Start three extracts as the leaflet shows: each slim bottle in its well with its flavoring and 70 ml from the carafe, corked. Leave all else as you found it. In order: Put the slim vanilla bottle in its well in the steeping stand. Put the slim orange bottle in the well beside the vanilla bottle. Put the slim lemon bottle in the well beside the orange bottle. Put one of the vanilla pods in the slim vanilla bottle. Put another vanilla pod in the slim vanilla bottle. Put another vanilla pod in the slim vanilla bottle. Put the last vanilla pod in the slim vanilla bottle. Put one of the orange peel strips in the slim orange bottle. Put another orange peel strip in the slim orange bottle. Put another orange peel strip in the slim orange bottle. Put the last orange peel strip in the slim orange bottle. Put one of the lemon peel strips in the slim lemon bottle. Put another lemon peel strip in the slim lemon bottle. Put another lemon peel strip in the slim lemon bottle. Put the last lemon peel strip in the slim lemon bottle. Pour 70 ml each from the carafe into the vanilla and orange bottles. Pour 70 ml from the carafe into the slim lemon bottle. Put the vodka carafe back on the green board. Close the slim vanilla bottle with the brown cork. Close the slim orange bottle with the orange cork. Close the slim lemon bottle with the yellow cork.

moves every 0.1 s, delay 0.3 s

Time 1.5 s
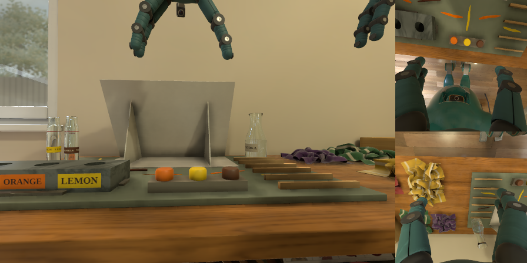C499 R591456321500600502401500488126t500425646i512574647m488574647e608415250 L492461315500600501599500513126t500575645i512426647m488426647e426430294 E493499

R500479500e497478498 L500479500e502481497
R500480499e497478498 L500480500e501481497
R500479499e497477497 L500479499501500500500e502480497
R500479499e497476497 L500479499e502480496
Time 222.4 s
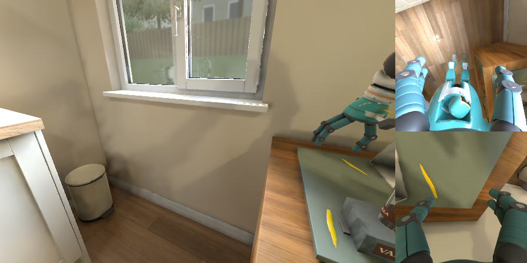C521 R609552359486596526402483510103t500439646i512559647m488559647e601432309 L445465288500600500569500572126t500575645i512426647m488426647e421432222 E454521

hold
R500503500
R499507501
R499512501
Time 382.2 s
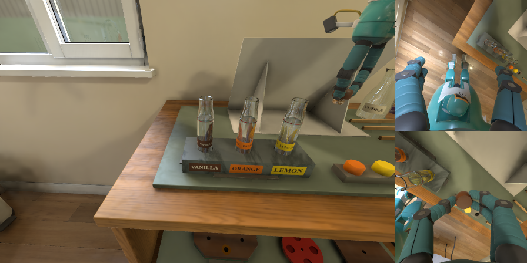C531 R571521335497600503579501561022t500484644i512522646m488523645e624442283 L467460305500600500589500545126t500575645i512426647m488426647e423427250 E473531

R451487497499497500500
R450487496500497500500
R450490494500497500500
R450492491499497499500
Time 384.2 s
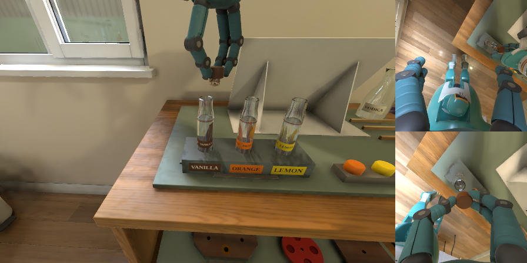C531 R506512327501600501570498571022t500484644i512522646m488523645e577438313 L467460305500600500589500545126t500575645i512426647m488426647e423427251 E473531

R497512501
R499509500
R500506500t500523489i500479492m500481494
R500503500
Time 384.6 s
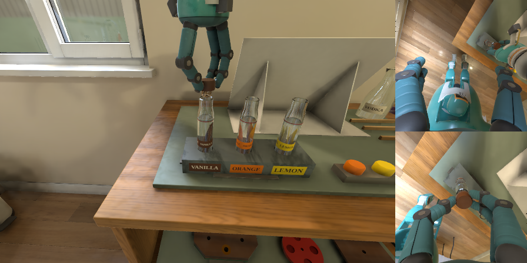C531 R503518328503600504570495571022t500484644i512522646m488523645e573441315 L467460305500600500589500545126t500575645i512426647m488426647e423427250 E473531

hold
hold
hold
R500502500e499497499
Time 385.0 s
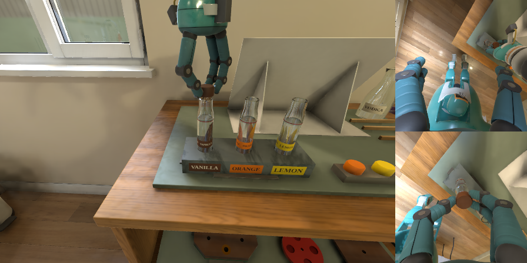C531 R503520328503600504570495571022t500484644i512522646m488523645e572442315 L467460305500600500589500545126t500575645i512426647m488426647e423427250 E473531

R500504500
R500504500
R500505500
R500505500
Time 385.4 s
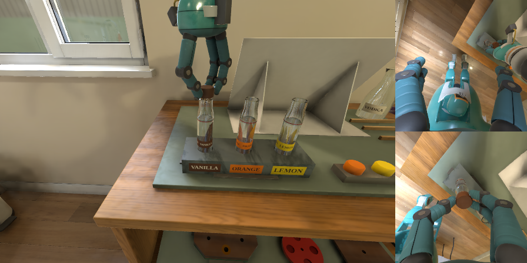C531 R503521328503600504570495571022t500484644i512522646m488523646e572441315 L467460305500600500589500545126t500575645i512426647m488426647e423427250 E473531

R500506500
R501508500
R501509500
R500500501
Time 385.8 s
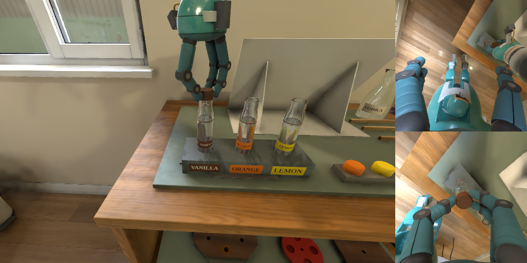C531 R503522328502600504570495571021t500484644i512522646m488523645e572442315 L467461305500600500589500545126t500575645i512426647m488426647e423427250 E473531

R501500501t500524488i500480493m500482494
R500501501
hold
hold
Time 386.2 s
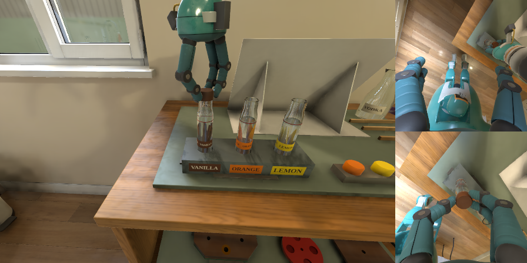C531 R503522328503600504570495571021t500484644i512521646m488523645e572442316 L466461306500600500589500545126t500575645i512426647m488426647e423428251 E473531

hold
Rt500518492i500486495m500487496
R501501500t500505498i500496499m500496499
Rt500499500i500501500m500501500
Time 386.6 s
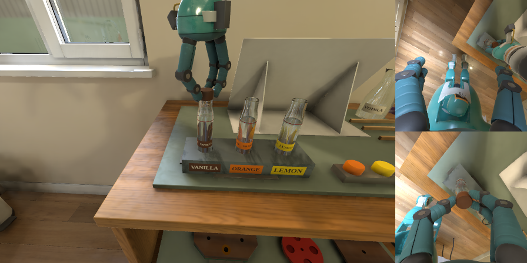C531 R503522328503600504570495571021t500484644i512522646m488523645e572442315 L467460305500600500589500545126t500575645i512426647m488426647e423427251 E473531

Rt500498500i500502500m500502500
Rt500497500i500503500m500503500
Rt500495500i500504500m500504500
Rt500489501i500506501m500506501
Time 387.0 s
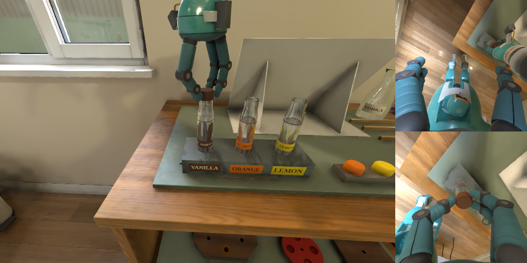C531 R503522328503600504570495571026t500481644i512524646m488525646e572442315 L467460305500600500589500545126t500575645i512426647m488426647e423427250 E473531

Rt500491501i500503501m500504501
Rm500500501
hold
hold
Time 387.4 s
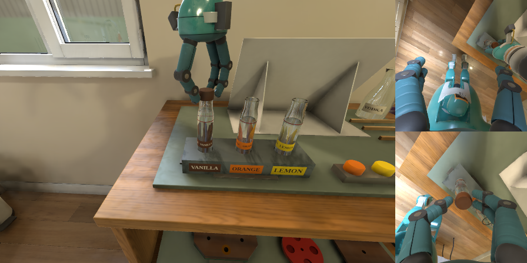C531 R503522328503600504570495571040t500472645i512529647m488530646e572442315 L467460305500600500589500545126t500575645i512426647m488426647e423427250 E473531

hold
R500496500 L500501500
R501491499t500497500i500502500m500502500
R507485498
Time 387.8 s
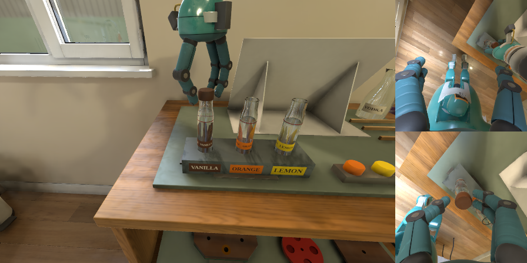C531 R503522328503600504570495571041t500471645i512529647m488529647e572442315 L467460305500600500589500545126t500575645i512426647m488426647e423427250 E473531

R515481497t500498500i500502500
R527480496499499499500
R538484494
R547491493498500499500
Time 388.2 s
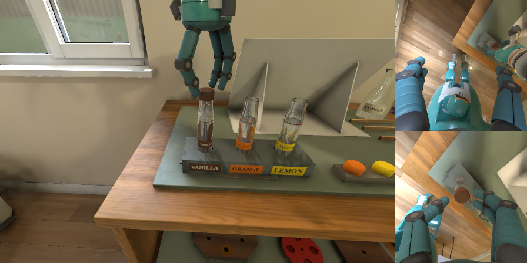C531 R506516327502600504570495571045t500468645i512530647m488530647e576439314 L467461305500600500589500545126t500575645i512426647m488426647e423427250 E473531

R552497493
R554503494498500499500e545500477
R554507495
R552510495499500499500
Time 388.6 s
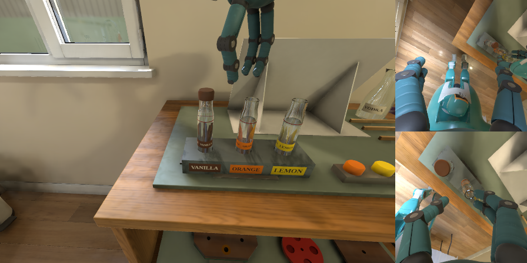C531 R528511324503600502569496572045t500468645i512531647m488531647e595438307 L467461305500600500589500545126t500575645i512426647m488426647e423427250 E473531

R552515494
R550519495499500500500
R548522494498500501500
R547526493
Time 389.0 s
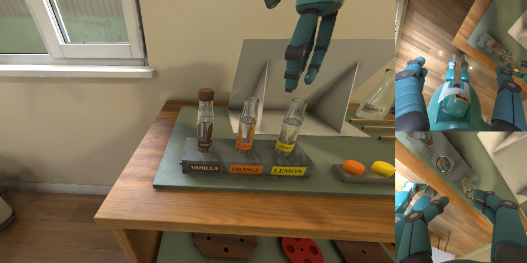C531 R548516321504600501569497572045t500468645i512531647m488531647e613440294 L467461305500600500589500545126t500575645i512426647m488426647e423428250 E473531

R544530493500501501500
R539534493
R536537492500500501500
R530537493500500502500
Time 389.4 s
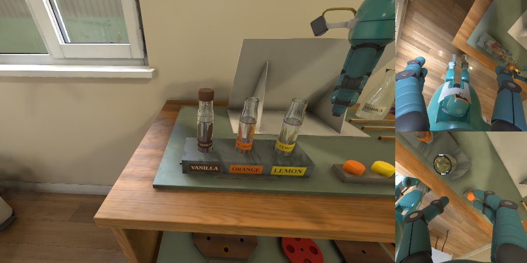C531 R569527318502600499570499572045t500468645i512531647m488531647e626443280 L467461305500600500589500545126t500575645i512426647m488426647e423427250 E473531

R522533495
R513524497
R506515498
R502507499
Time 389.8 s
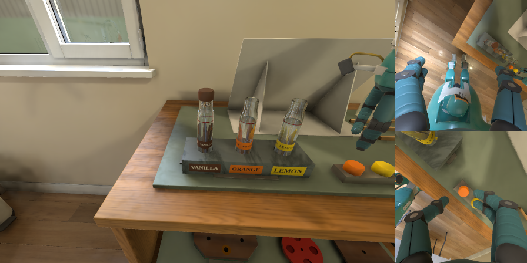C531 R582543315500600499570500571045t500468645i512531647m488531647e630444275 L467461305500600500589500545126t500575645i512426647m488426647e423427250 E473531

hold
hold
R500500500
R500501500
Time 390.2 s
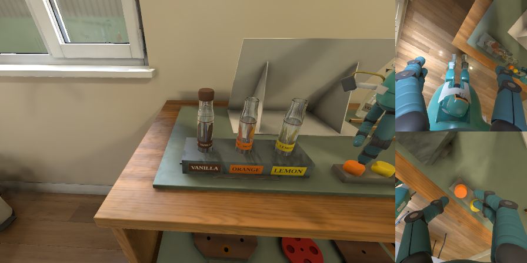C531 R584547314500600500570500572045t500468645i512531647m488531647e629444276 L467461305500600500589500545126t500575645i512426647m488426647e423427250 E473531

R500505500
R499510500
R499517500
R499522500
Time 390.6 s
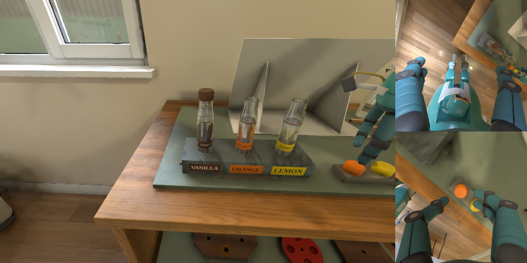C531 R584548314500600500570500571045t500468645i512531647m488531647e629444276 L467461305500600500589500545126t500575645i512426647m488426647e423427250 E473531

R500519499
R500513500
R500506500
hold
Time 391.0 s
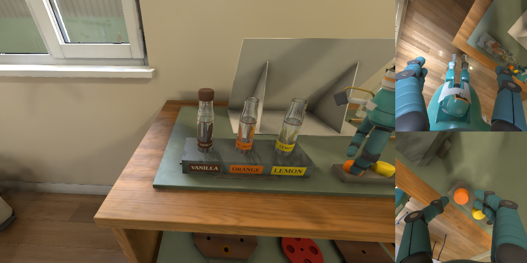C531 R584556314500600499570500572045t500468645i512531647m488531647e627447281 L467461305500600500589500545126t500575645i512426647m488426647e423428250 E473531

R500500500
Rt500504500i500495500m500495500
Rt500505500
Rt500505500i500495500m500495500
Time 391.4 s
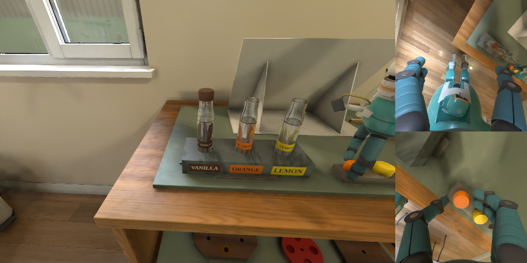C531 R584557314500600500570500572045t500468645i512531647m488531647e626447282 L467461305500600500589500545126t500575645i512426647m488426647e423427250 E473531

Rt500505500i500495500m500495500
Rt500505500i500495500m500495500
Rt500505500i500495500m500495500
Rt500505500i500495500m500495500
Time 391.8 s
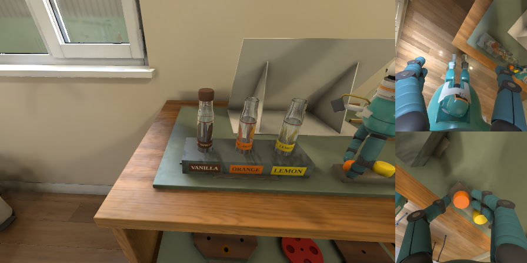C531 R584557314500600500570500572034t500474645i512525647m488525647e626447282 L467461305500600500589500545126t500575645i512426647m488426647e423427250 E473531

Rt500505500i500495500m500495500
Rt500504499i500496499m500496499
Rt500514495i500488496m500488496
Rt500524489i500481492m500481492
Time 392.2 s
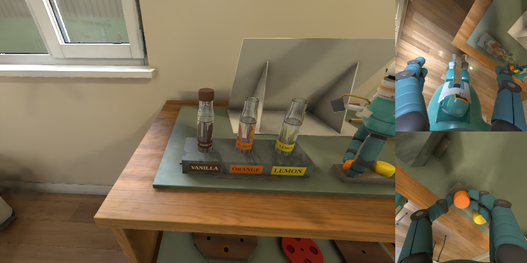C531 R584557314500600500570500572025t500478646i512521647m488521647e626447282 L467461305500600500589500545126t500575645i512426647m488426647e423427250 E473531

Rt500526487i500480491m500479491
Rt500527487i500479491m500478491
Ri500479492
Rt500526488
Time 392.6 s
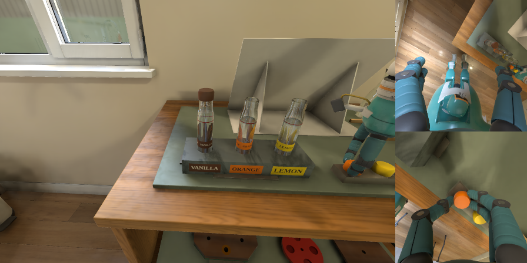C531 R584557314500600500570500572021t500481645i512519646m488519646e626447282 L467461305500600500589500545126t500575645i512426647m488426647e423427250 E473531

hold
hold
R500497500
R499492499
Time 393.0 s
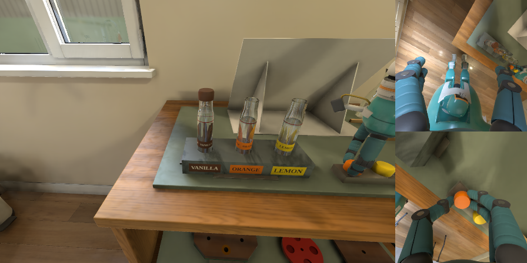C531 R584557314500600500570500572021t500481645i512519646m488519646e626447282 L467461305500600500589500545126t500575645i512426647m488426647e423427250 E473531

R495484498
R488476495500500499500
R479470491499501498500
R471466489498501497500
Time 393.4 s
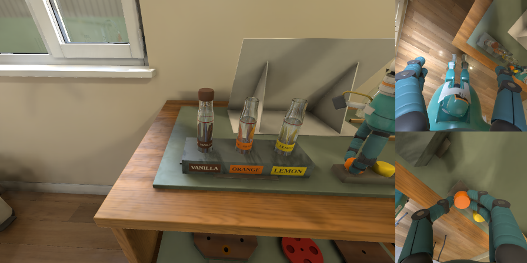C531 R583554314500600500570500572021t500481645i512519646m488519646e627446280 L467461305500600500589500545126t500575645i512426647m488426647e423427250 E473531

R464465489497501497500
R461466489497501498500
R459465492e483493521 Le500499500
R458465497
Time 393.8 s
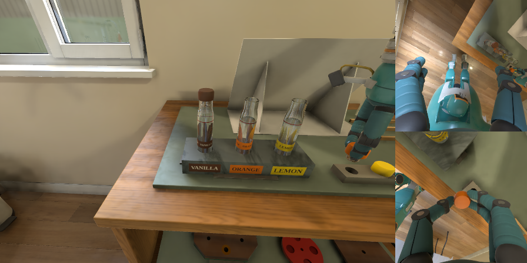C531 R571540310504600497571499571021t500481645i512519646m488519646e626445281 L467461305500600500589500545126t500575645i512426647m488426647e423427250 E473531

R458466505500500501500
R459469512500500502500
R460472519501499503500
R461475524502499503500
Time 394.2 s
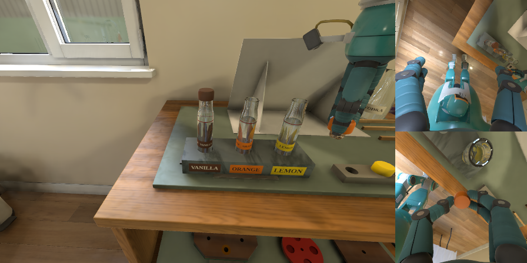C531 R552524309504600496571500570021t500481645i512519646m488519646e617441291 L467461305500600500589500545126t500575645i512426647m488426647e423427250 E473531

R465480526502499502500
R470485525502499502500e473493516
R480492519
R488496512
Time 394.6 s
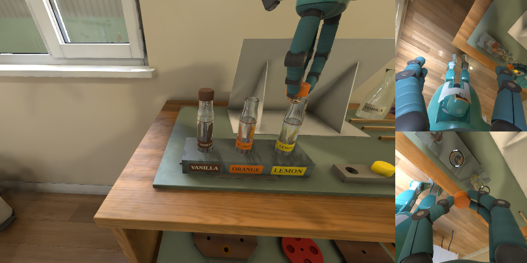C531 R536513319501600498570501571021t500481645i512519646m488519646e605438300 L467461305500600500589500545126t500575645i512426647m488426647e423427250 E473531

R495499506501500500500
hold
hold
hold
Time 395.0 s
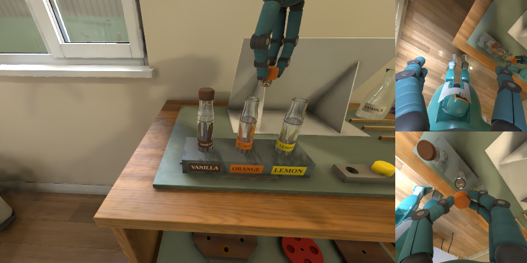C531 R529511325500600500570500572021t500481645i512519646m488519646e599437304 L467461305500600500589500545126t500575645i512426647m488426647e423427250 E473531

R498504502
R495508503
R492512504500500499500
R492514505500500498500
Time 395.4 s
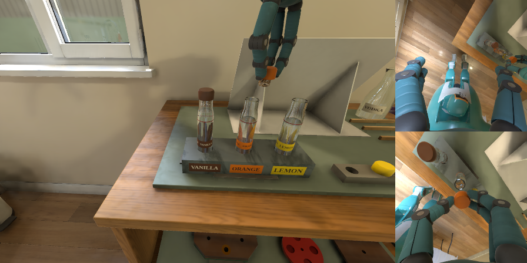C531 R529511325500600500570500572021t500481645i512519646m488519646e599437304 L467461305500600500589500545126t500575645i512426647m488426647e423427250 E473531

R495514503
R498511501
R500508500
R500506500
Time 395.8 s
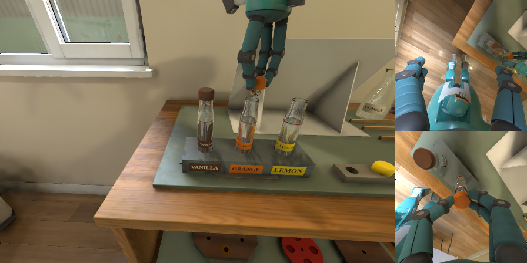C531 R526517327502600500570499572021t500481645i512519646m488519646e595439307 L466461305500600500589500545126t500575645i512426647m488426647e423427250 E473531

R499504500
hold
hold
hold
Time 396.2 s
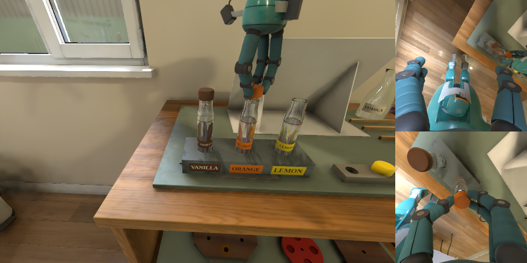C531 R526520327502600500570499572021t500481645i512519646m488519646e594440308 L467461305500600500589500545126t500575645i512426647m488426647e423427250 E473531

R500500500
R500502500
R500504500
R500505500
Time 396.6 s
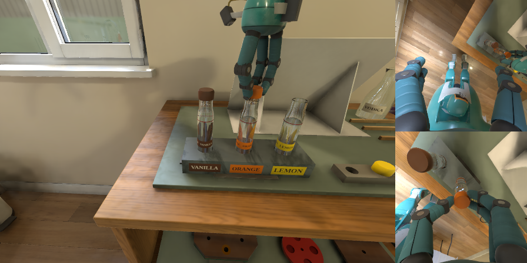C531 R526520327502600500570499572021t500481645i512519646m488519646e594440308 L467461305500600500589500545126t500575645i512426647m488426647e423427250 E473531

R500505500
R500505500
R501507500
R501508500
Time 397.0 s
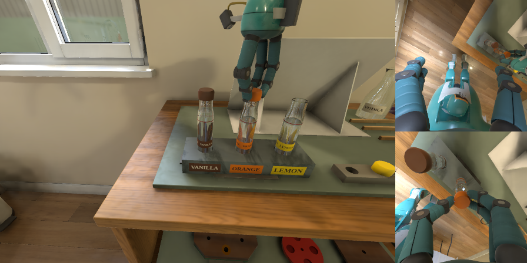C531 R526521327501600500570499572021t500481645i512519646m488519646e594441308 L467461305500600500589500545126t500575645i512426647m488426647e423427250 E473531

R501509500
R501500500
R501500500
R500501501
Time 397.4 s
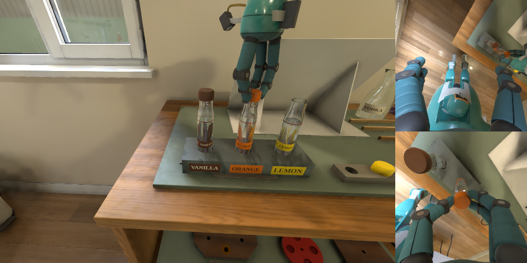C531 R526522327501600501570499572021t500481644i512519646m488519646e594441308 L467461305500600500589500545126t500575645i512426647m488426647e423427251 E473531

hold
hold
hold
Rt500514495i500489497m500489497
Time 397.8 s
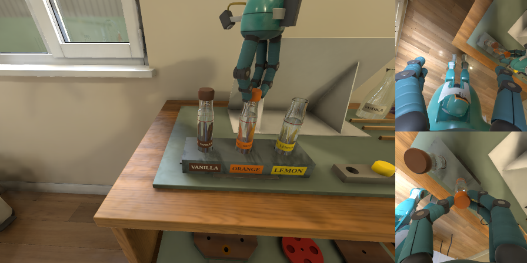C531 R526521327502600500570499572021t500481645i512519646m488519646e594441308 L467461305500600500589500545126t500575645i512426647m488426647e423427250 E473531

Rt500500501i500499500m500499500
Rt500499500i500501500m500501500
Rt500498500i500503500m500502500
Rt500497499i500504499m500503499
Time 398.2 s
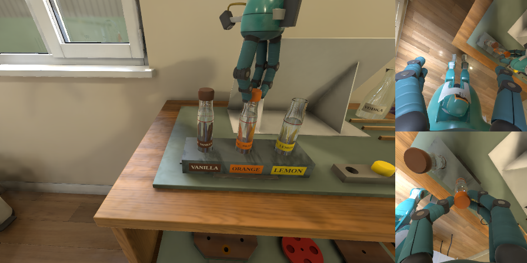C531 R526521327501600500570499572023t500480645i512519647m488520647e594441308 L467461305500600500589500545126t500575645i512426647m488426647e423427250 E473531

Rt500493500i500508500m500508500
Rt500492500 L500500500
Rt500495500
Rm500502500
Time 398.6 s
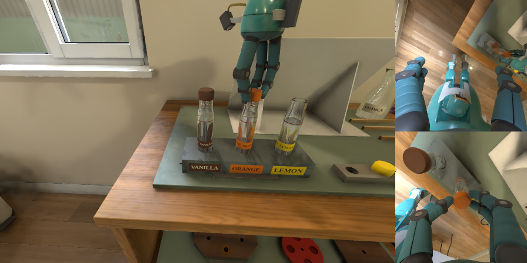C531 R526522327502600500570499572031t500475645i512524646m488524646e594441308 L467461305500600500589500545126t500575645i512426647m488426647e423427250 E473531

hold
hold
hold
R501496499
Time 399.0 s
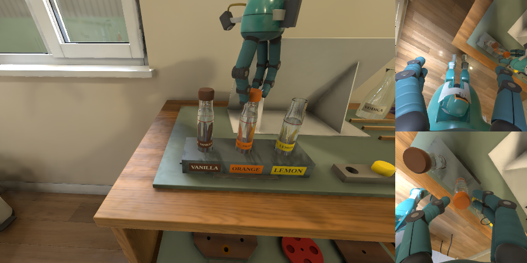C531 R526522327502600500570499572041t500470645i512528647m488529647e594441308 L467461305500600500589500545126t500575645i512426647m488426647e423427250 E473531

R502491499t500497500i500503500m500502500
R507486498501499499500
R515484496
R528486493501498498500
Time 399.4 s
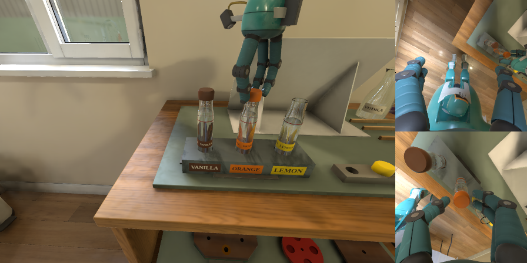C531 R526520327502600500570499572042t500470645i512529647m488529647e595440308 L467461305500600500589500545126t500575645i512426647m488426647e423427250 E473531

R538492490501497498500
R546501490501498498500
R549509491501498498500
R550515492500498499500
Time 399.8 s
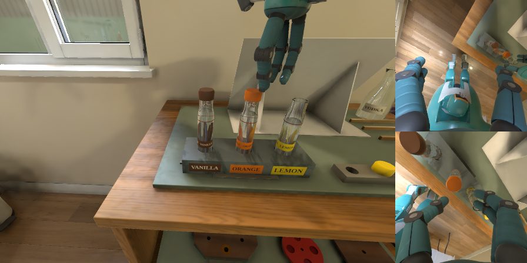C531 R538514324504600502567496574046t500468645i512531647m488531647e605439301 L467461305500600500589500545126t500575645i512426647m488426647e423427250 E473531

R549519493499498499500
R549522494499499500500
R548524495499500501500
R546526495498500501500
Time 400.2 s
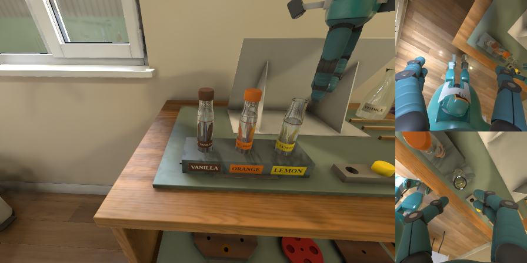C531 R559520320505600503565495576046t500468645i512531647m488531647e621441287 L467461305500600500589500545126t500575645i512426647m488426647e423427250 E473531

R545527495499501501500
R544529494499502502500
R542529493499503502500
R537528494499503502500e508504484
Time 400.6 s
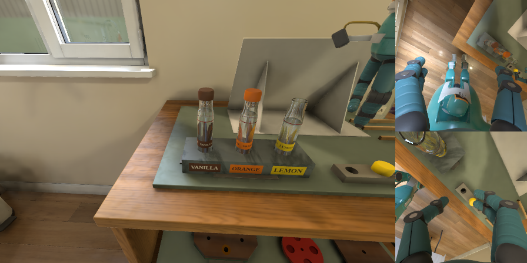C531 R580531317503600501566497575046t500468645i512531647m488531647e630443273 L467461305500600500589500545126t500575645i512426647m488426647e423427250 E473531

R531526494500503502500e505503489
R520519496e502501495
R512512496500501500500
R504505500
